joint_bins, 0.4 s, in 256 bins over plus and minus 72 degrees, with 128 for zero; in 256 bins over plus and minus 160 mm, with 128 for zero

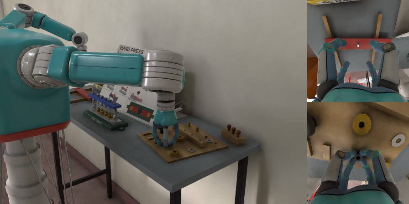R joints 65 81 -78 120 -97 70 4, 382 -353 21, 0 0 -100, -64 -77 -1, 17, tips 0 -14 124, 15 0 124, 0 16 124, -15 0 124. L joints 97 79 -107 108 -79 65 -8, 437 363 87, 0 0 -100, 63 -77 0, 70, tips 0 42 124, 42 0 123, 0 -42 123, -42 0 124. Torso joints 397. Base. Camera -266 -1102 506, 59 74 -32, 78 -62 -1

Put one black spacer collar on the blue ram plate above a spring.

128 128 128 128 128 128 128 0 128 134 125 119 128 123 128 119 123 137 128 123 128 128 128 128 128 128 128 142 128 128 128 128 128 128 128 128 128 128 128 128 128 128 128 128
